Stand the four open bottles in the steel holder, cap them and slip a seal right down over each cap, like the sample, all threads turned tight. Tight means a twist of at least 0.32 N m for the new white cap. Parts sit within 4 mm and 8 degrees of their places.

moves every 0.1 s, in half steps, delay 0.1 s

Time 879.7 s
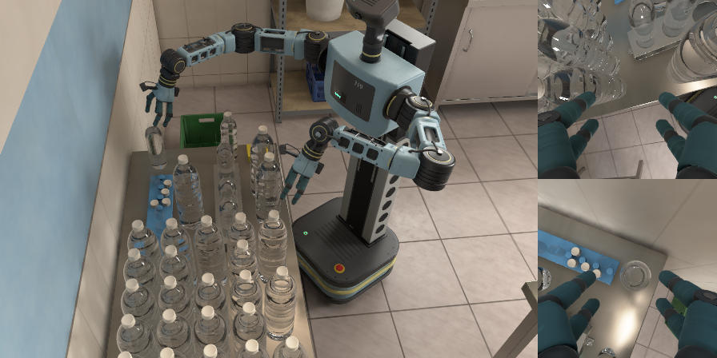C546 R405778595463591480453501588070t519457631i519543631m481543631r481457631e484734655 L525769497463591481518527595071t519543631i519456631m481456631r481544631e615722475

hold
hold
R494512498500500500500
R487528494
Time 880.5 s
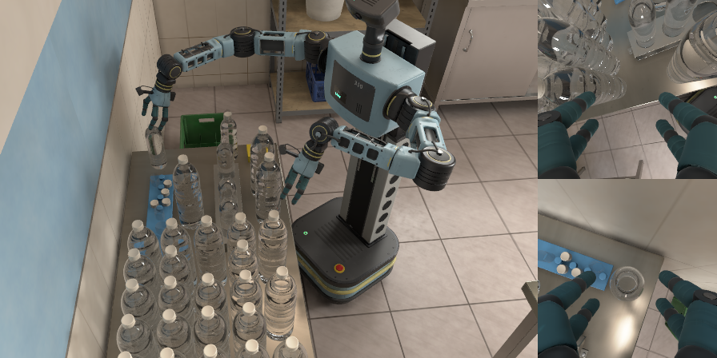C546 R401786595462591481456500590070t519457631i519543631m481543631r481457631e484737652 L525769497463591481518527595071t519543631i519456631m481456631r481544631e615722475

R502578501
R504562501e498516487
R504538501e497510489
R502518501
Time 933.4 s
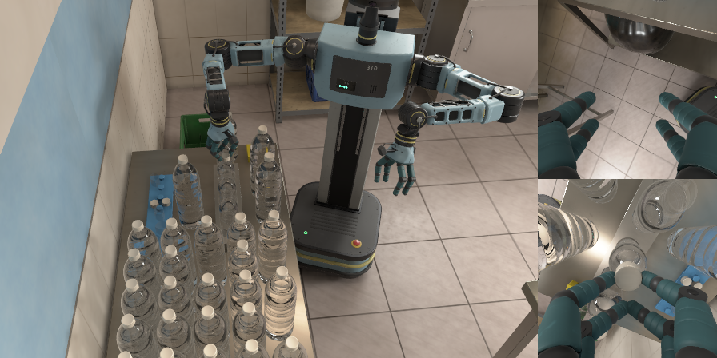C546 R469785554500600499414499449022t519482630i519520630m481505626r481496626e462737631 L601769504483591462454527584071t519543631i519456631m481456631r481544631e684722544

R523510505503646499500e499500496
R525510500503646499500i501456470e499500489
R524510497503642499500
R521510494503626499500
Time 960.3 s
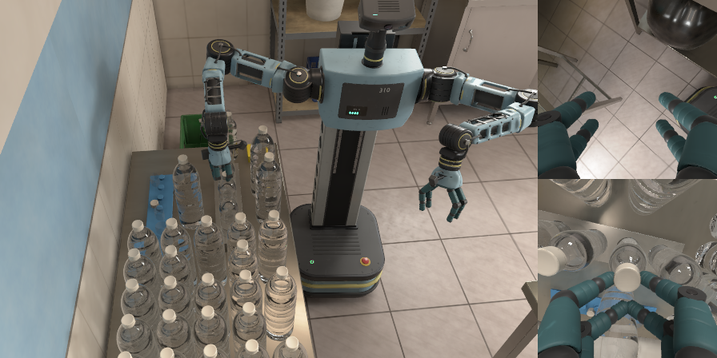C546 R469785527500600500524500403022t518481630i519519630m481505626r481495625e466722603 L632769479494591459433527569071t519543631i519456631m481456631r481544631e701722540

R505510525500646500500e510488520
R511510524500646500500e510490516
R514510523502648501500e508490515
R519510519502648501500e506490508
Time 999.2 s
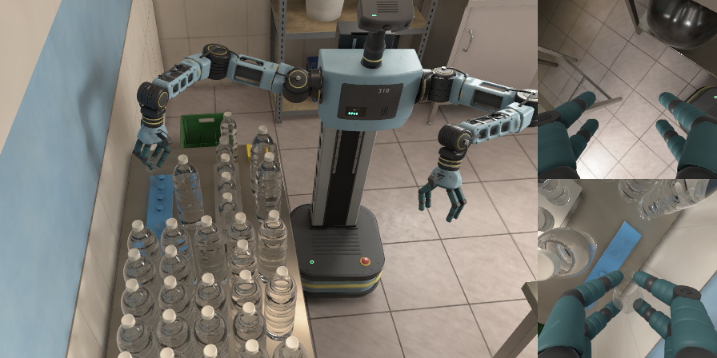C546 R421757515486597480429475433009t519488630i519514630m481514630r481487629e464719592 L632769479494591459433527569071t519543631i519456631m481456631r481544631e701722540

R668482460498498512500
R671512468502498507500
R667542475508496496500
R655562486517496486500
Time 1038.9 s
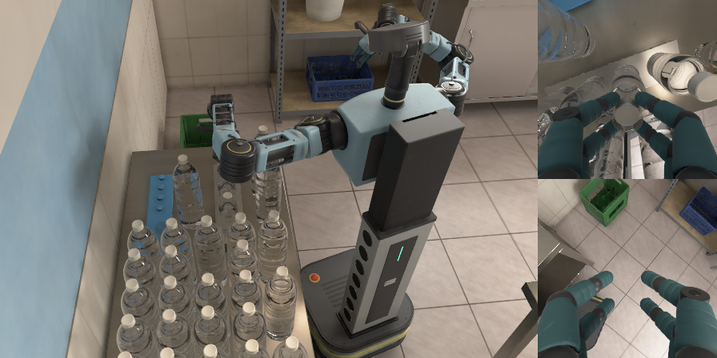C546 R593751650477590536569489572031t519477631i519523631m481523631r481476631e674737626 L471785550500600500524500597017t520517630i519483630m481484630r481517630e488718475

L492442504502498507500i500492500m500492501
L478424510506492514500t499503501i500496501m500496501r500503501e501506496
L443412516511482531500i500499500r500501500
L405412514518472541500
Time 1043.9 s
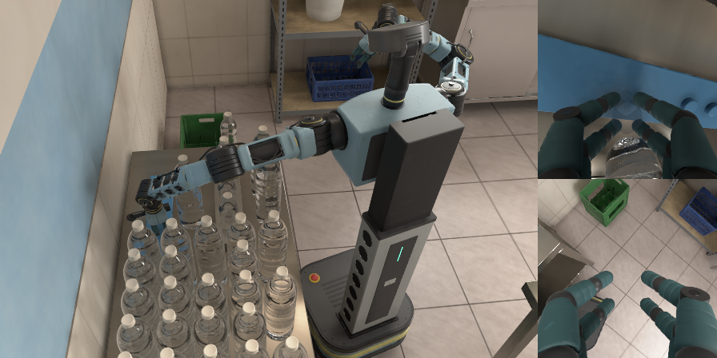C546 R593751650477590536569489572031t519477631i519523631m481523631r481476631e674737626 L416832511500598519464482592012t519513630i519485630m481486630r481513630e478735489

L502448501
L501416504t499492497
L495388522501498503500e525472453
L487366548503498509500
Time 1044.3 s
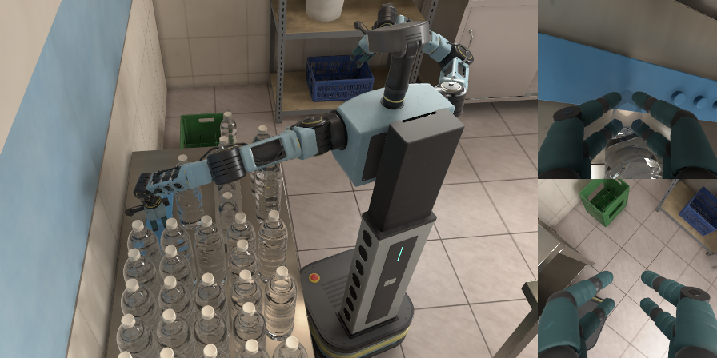C546 R593751650477590536569489572031t519477631i519523631m481523631r481476631e674737626 L415824511500598519464482592011t520513629i519485630m481487630r481513630e480732485

L480356576504500514500
L479352594504504520500
L491356608500514525500
L510364621494528532500
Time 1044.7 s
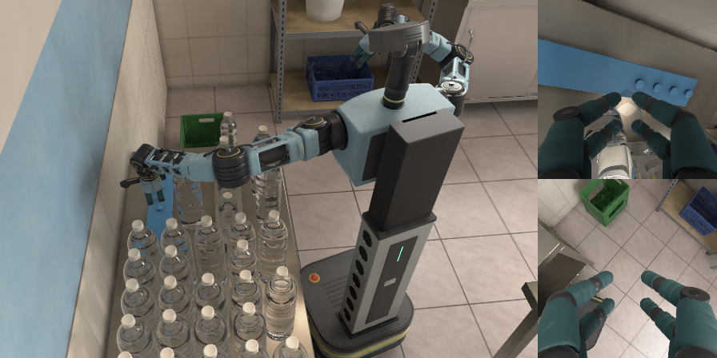C546 R593751650477590536569489572031t519477631i519523631m481523631r481476631e674737626 L412801523492598521466478591011t520513629i519485630m481487630r481513630e483728480

L537378629486546538500
L565394634479564541500
L593414630473572538500
L617434621470570528500
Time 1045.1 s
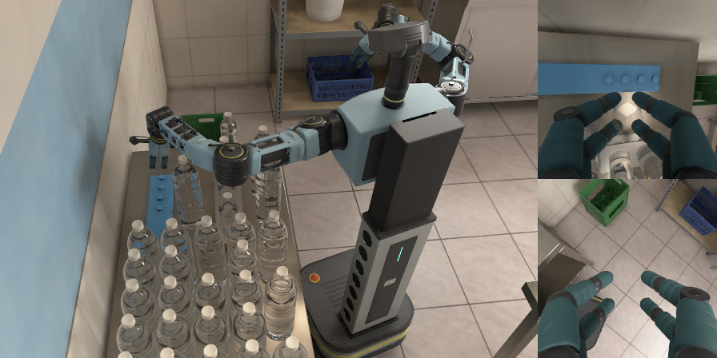C546 R593751650477590536569489572031t519477631i519523631m481523631r481476631e674737626 L417782543477596516495482598011t520513629i519485630m481487630r481513630e483725479

L637450606471562514500
L649466587473550498500
L656476570478538485500
L658484556482528476500
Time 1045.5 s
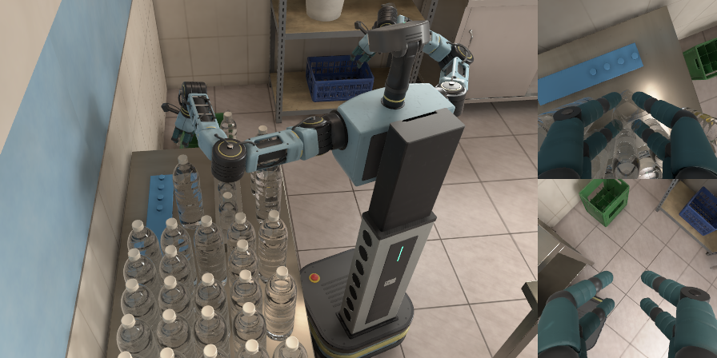C546 R593751650477590536569489572031t519477631i519523631m481523631r481476631e674737626 L438774560474596509528499596011t520513629i519486630m481487630r481513630e481726483

L658490545485520468500
L652494537488514465500
L631496529489508467500
L601498519492504472500
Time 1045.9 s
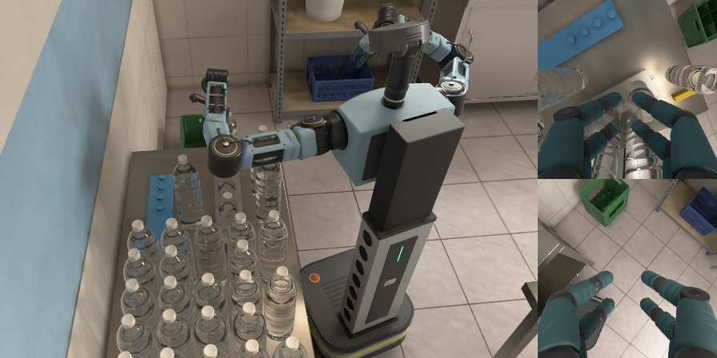C546 R593751650477590536569489572031t519477631i519523631m481523631r481476631e674737626 L463773568490599503539501592011t520513629i519486630m481487630r481513630e478728490

L566500510493502481500
L536500505
L516500501i501514494m501514494r501485494
Li501514494m501514494r501485494
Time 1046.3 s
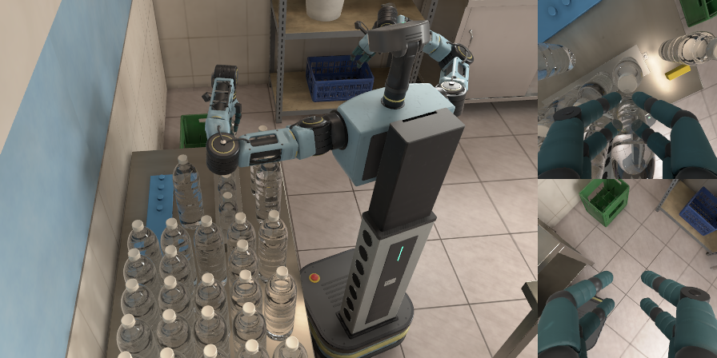C546 R593751650477590536569489572031t519477631i519523631m481523631r481476631e674737626 L473773570499600500540500592011t520513629i519486630m481487630r481513630e476730494

Li501514494m501515494r501485494
Li501514494m501515494r501485493
L502500501t498493498i501514494m501515494r501485493
L492506504i502514494m502514494r502485493
L483512507i502514494m502514494r502485493
L476520509i502514494m502514494r502485493
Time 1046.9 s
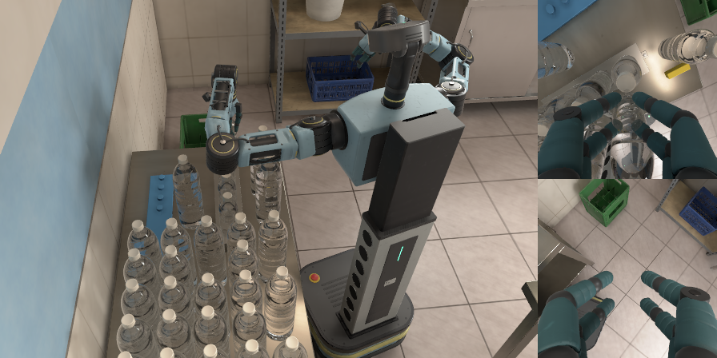C546 R593751650477590536569489572031t519477631i519523631m481523631r481476631e674737626 L473773570500600500540500592011t519513630i519486630m481487630r481513630e476730495

L476524509i502514494m502514494r502485493
L483524507i502514494m502514494r502485493
L491522503i502514494m502514494r502485493
L498516499i502514494m502514494r502485493
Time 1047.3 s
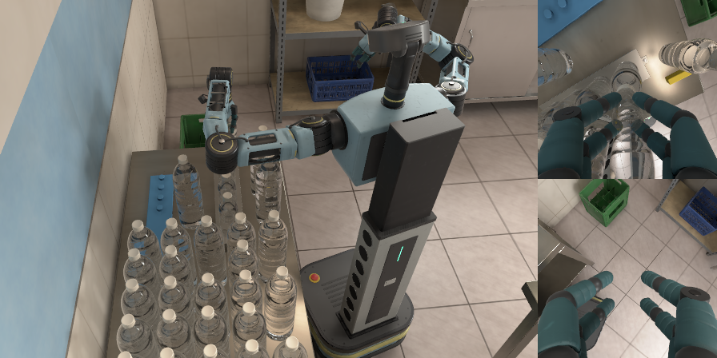C546 R593751650477590536569489572031t519477631i519523631m481523631r481476631e674737626 L470776572500600500540500592011t519513630i519486630m481487630r481513630e475731496

L501512498i502514494m502514494r502485493
L503510499500502500500i502514494m502514494r502485493
Li502514494m502514493r502485493
Li502513495m502514494r502485493
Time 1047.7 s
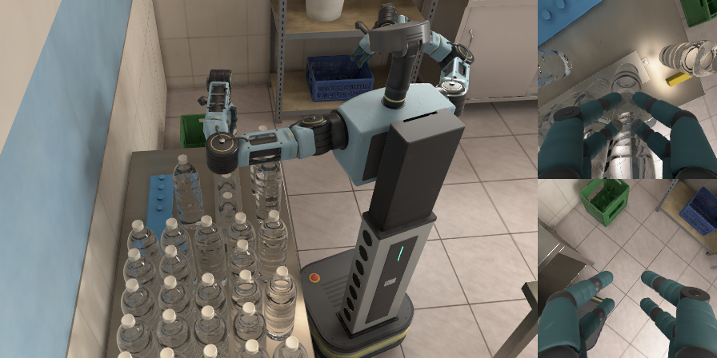C546 R594751650477590536569489572031t519477631i519523631m481523631r481476631e674737626 L469778572500600500540500592011t519513630i519486629m481487630r481513630e475731496

Li502513495m502514494r502485493
Li502513495m502514494r502485493
Li502513495m502514494r502484493
L501506498i502513495m502514494r502484493
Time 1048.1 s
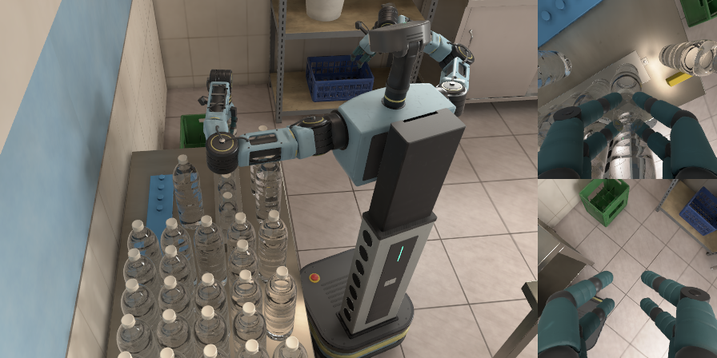C546 R594751650477590536569489572031t519477631i519523631m481523631r481476631e674737626 L469778572500600500541500591010t519513630i519486629m481487630r481513630e475731496

L499500497i502513495m502514494r502484493
L499490496i502513495m502514494r502484492
L507482492501498498500i502513495m502514494r502484492
L521474486501498498500i502513495m502514495r502484493
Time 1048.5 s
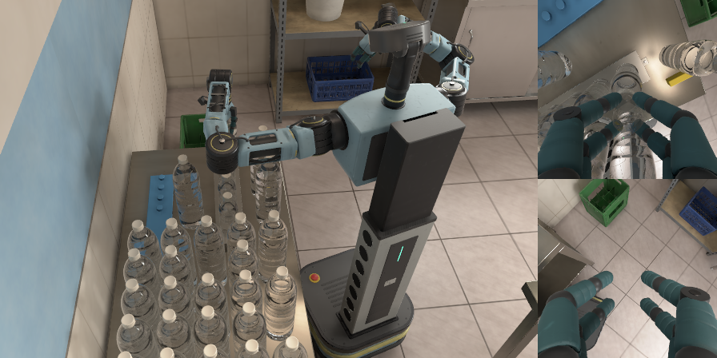C546 R594751650477590536569489572031t519477631i519523631m481523631r481476631e674737626 L469778572500600500541500591011t519513630i519486629m481487630r481513630e475731496

L535474482i502514494m502514494r502485493
L540480481i502514494m502514494r502485493
L532488485i502514494m502514494r502485493
Li502514495m502514494r502485493
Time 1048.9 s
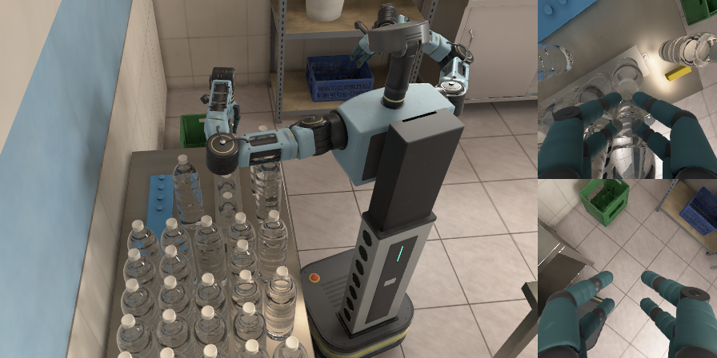C546 R593751650477590536569489572031t519477631i519523631m481523631r481476631e674737626 L473774570500600500540499592011t519513630i519486630m481487630r481513630e476730494

Li502514495m502514494r502485493
Li502514494m502514494r502485493
Li502514494m502514494r502485493
Li502514494m502514494r502485493
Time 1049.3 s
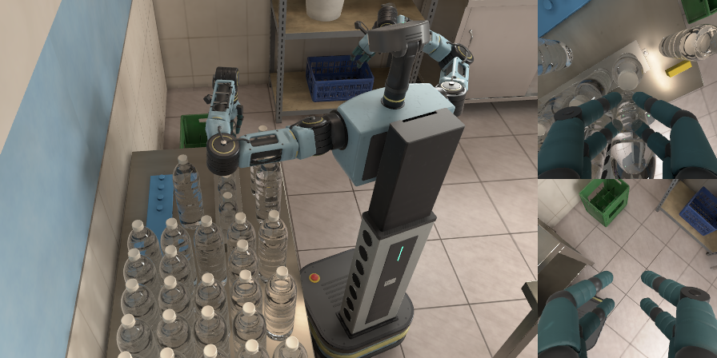C546 R593751650477590536569489572031t519477631i519523631m481523631r481476631e674737626 L475774569501600500540500592011t519513630i519486630m481487630r481513630e476730493

L498500499i502514494m502514494r502485493
L487502507i503514494m503514494r503485493
L477506512i503514494m503514494r503485493
L472512516499500502500t498492497i503514494m503514494r503485493
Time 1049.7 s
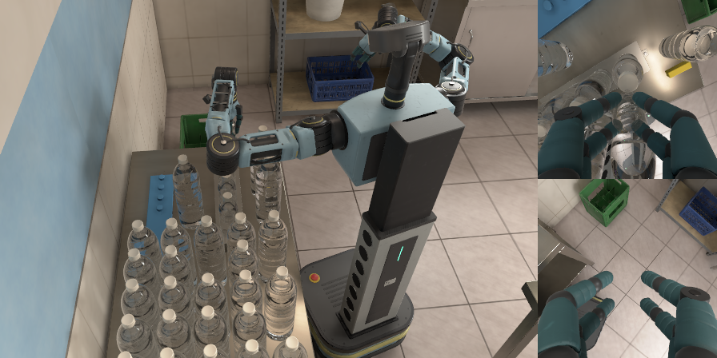C546 R594751650477590536569489572031t519477631i519523631m481523631r481476631e674737626 L474774569501600500540500592011t519513630i519486630m481487630r481513630e476730493

L472516514i503514494m503514494r503485493
L481518509i503514494m503514494r503485493
L491518503i503514494m503514494r503485493
L500516500i503514494m503514494r503485493
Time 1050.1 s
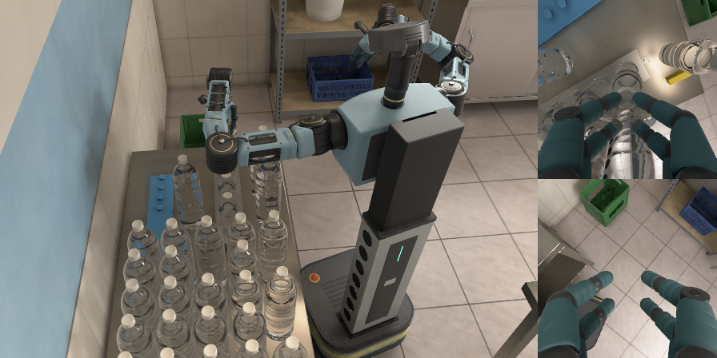C546 R593751650477590536569489572031t519477631i519523631m481523631r481476631e674737626 L469777572500600500540500592011t519513630i519486630m481487630r481513630e475731496

L503514499i503514494m503514494r503485493
Li503514494m503514494r503485493
Li503514494m503514494r503485493
Li503514494m503514494r503485493
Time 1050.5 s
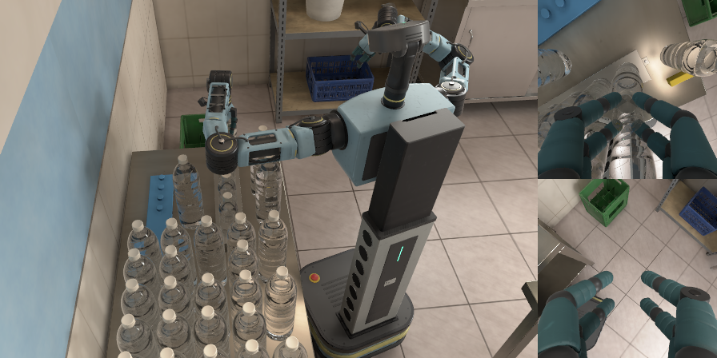C546 R593751650477590536569489572031t519477631i519523631m481523631r481476631e674737626 L469779572500600500540500592011t519513630i519486630m481487630r481513630e475731496

Li503514494m503514494r503485493
Li503514494m503514494r503485493
Li503514494m503514494r503485493
L503506499i503514494m503514494r503485493
L503516499i503514494m503514494r503485493
L503526499i503514494m503514494r503485493
L503532499i503514494m503514494r503485493
L503532499i503514494m503514494r503485493
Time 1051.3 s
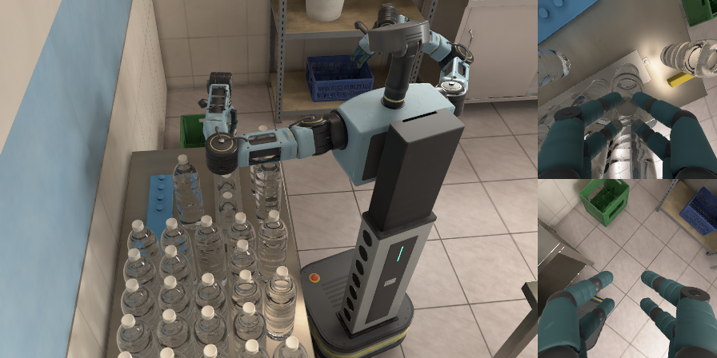C546 R593751650477590536569489572031t519477631i519523631m481523631r481476631e674737626 L469781572500600500540500592011t519513630i519486630m481487630r481513630e475731496

L503532499i503514494m503514494r503485493
L503534499i503514494m503514494r503485493
L501532498i503514494m503514494r503485493
L501524498i503514494m503514494r503485493
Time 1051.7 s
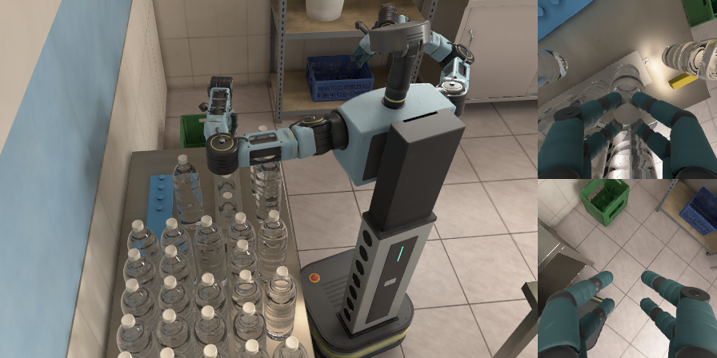C546 R594751650477590536569489572031t519477631i519523631m481523631r481476631e674737626 L469785572500600500540500592011t519513630i519486630m481487630r481513630e475732496

Lt500491497r500486494
L503512499
L503502499
L501498498
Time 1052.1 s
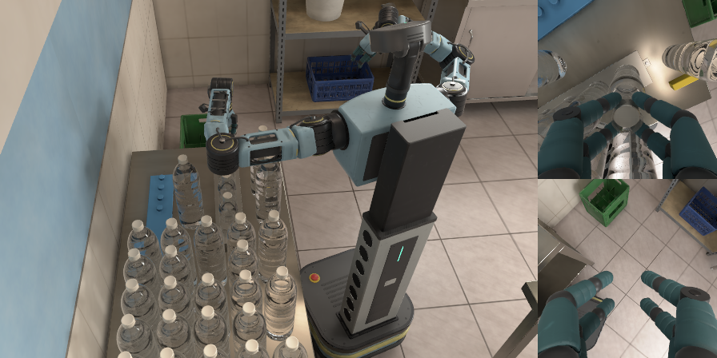C546 R594751650477590536569489572031t519477631i519523631m481523631r481476631e674737626 L469786572499600500540500592010t520512630i519486629m481487630r481512630e475732496

hold
L503500497
hold
hold
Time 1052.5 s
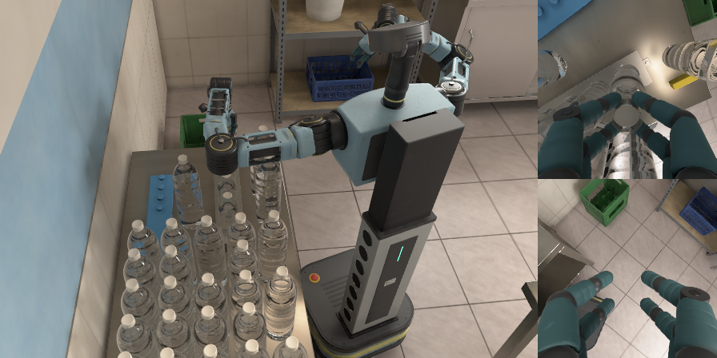C546 R593751650477590536569489572031t519477631i519523631m481523631r481476631e674737626 L469786572500600500540500592010t520512630i519486630m481487630r481513630e475732496

hold
L503500499t499495498i500509497m500510496r500490496
L503498499t500499499i500502499m500502499r500498499
Lt500502500i500498500m500498500r500502500
L503496499t500504500i500497500m500496500r500504500
L503486499t499508500i500493500m500493500r500507500
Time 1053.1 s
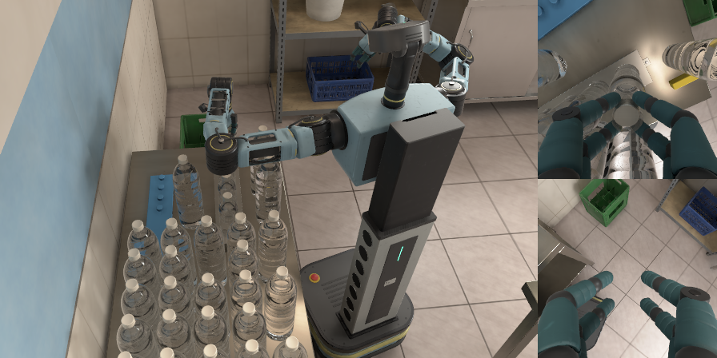C546 R593751650477590536569489572031t519477631i519523631m481523631r481476631e674737626 L469786572500600500540500592013t520513630i519484630m481486630r481514630e476732496

L503474499t499522501i500478501m500478501r500522501
L504452495501500503500t499526500i500472500m500474500r500525500
L509434490504500508500t499517500i500481500m500482500r500518500
L534422473512500516500t499506500i500493500m500492500r500508500
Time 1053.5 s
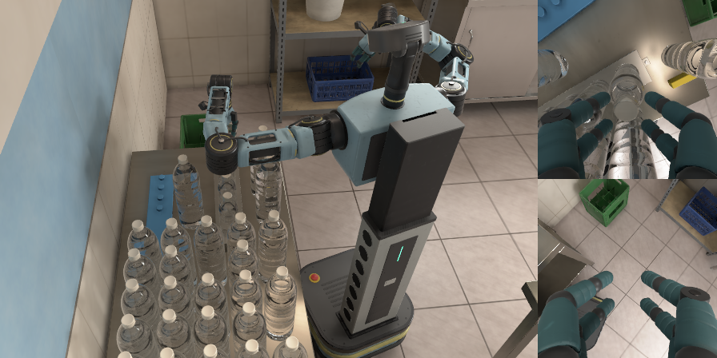C546 R593751650477590536569489572031t519477631i519523631m481523631r481476631e674737626 L469782572500600500540500592048t519532631i519468631m481470631r481530631e476731496

L560418456516500522500i500501500e524474436
L577428442509500511500
L577442440496500492500
L564460451487500481500
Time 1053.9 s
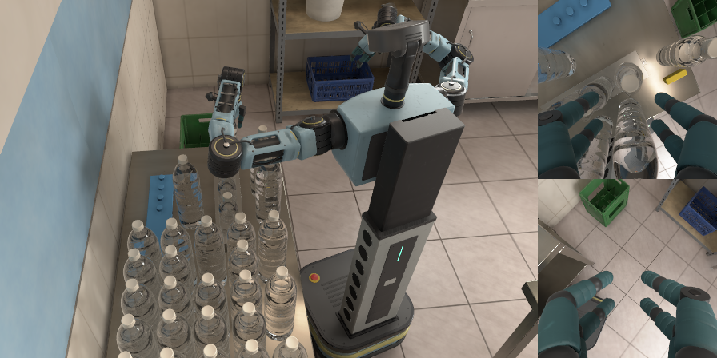C546 R593751650477590536569489572031t519477631i519523631m481523631r481476631e674737626 L476770567490599507540498592061t518538631i519461631m481462631r481538631e479727487

L542474465485502481500
L525486481
hold
hold
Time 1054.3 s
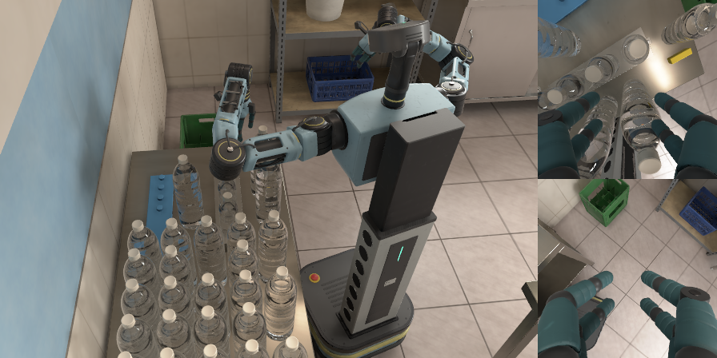C546 R593751650477591536569489572031t519477631i519523631m481523631r481476631e674737626 L484764560499600501540500591061t518538631i519461631m481462631r481538631e480727485

hold
hold
hold
hold
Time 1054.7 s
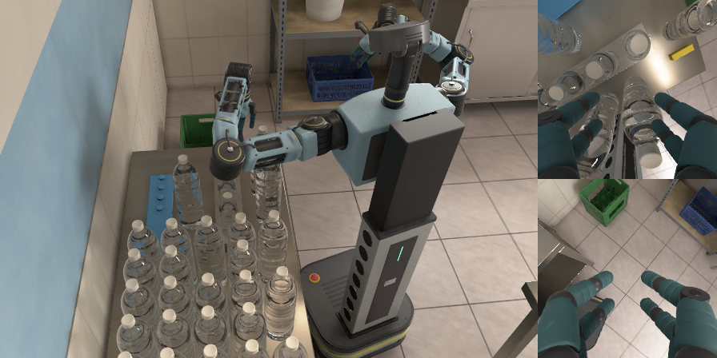C546 R593751650477590536569489572031t519477631i519523631m481523631r481476631e674737626 L485764560500600500541500591061t518538631i519461631m481462631r481538631e480727485

hold
hold
hold
hold
